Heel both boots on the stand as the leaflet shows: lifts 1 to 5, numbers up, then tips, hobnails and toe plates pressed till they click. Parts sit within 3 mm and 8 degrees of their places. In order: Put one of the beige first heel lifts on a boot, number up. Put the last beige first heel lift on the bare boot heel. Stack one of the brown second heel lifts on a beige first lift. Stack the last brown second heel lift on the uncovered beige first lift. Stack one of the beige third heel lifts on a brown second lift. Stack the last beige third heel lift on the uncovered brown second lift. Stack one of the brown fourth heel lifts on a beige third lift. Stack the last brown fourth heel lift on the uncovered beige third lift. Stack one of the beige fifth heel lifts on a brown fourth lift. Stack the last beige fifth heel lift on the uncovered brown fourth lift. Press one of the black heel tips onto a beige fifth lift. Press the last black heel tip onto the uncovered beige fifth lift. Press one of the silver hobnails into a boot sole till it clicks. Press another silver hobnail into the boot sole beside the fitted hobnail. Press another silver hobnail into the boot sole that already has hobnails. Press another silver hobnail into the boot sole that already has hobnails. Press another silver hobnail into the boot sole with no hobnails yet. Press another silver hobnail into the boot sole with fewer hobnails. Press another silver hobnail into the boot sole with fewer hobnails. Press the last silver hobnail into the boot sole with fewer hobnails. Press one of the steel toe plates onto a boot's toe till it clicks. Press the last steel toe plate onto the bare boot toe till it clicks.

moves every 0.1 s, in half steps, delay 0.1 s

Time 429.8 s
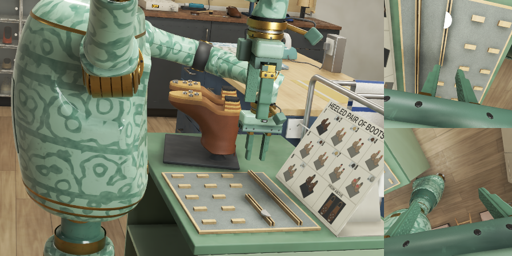C517 R535575526500600500508500400110e473517490 L560646656499600500402499478030e520589713

L532564430499496498500
L523564445499496498500
L516558462499496498500
L508546481
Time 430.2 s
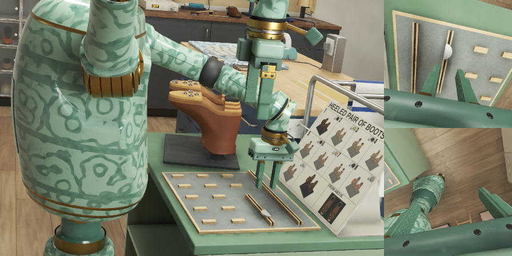C517 R536575526500600500508500400110e473517490 L566659642499600500403499475030e524597699

L504532495500498497500
L501518502
L500506503499498498500
hold
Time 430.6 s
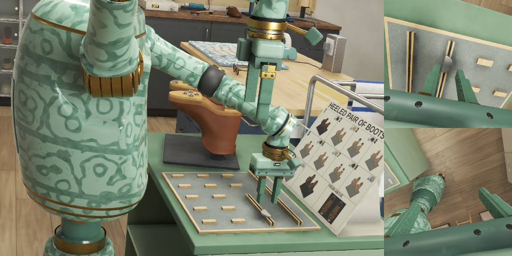C517 R535575526500600500508500400110e473517490 L567665641500600500404500474030e524600698

L500498500
L500500500
L500512500
L498524501
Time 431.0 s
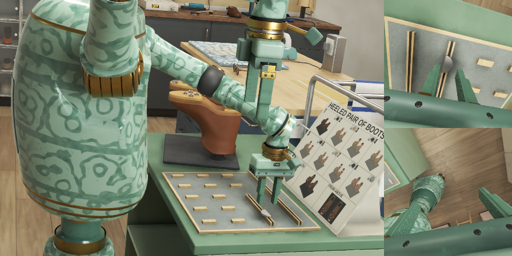C517 R535575526500600500508500400110e473517490 L567666641500600500404500473030e523601698

L498528501
L498526501
L497520500
L498514501
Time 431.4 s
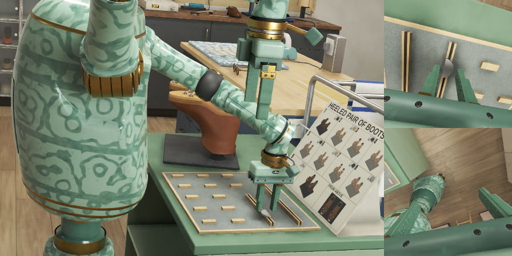C517 R535575526500600500508500400110e473517490 L567672641500600500404500473030e522604696

L500506500
hold
hold
L498498501500500500470
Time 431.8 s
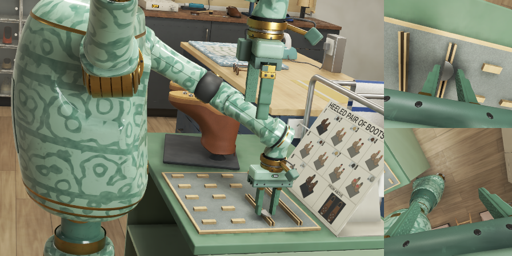C517 R535575526500600500508500400110e473517490 L567673641500600500404500473030e522604696

hold
L500500500
L500500500
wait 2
L498482504
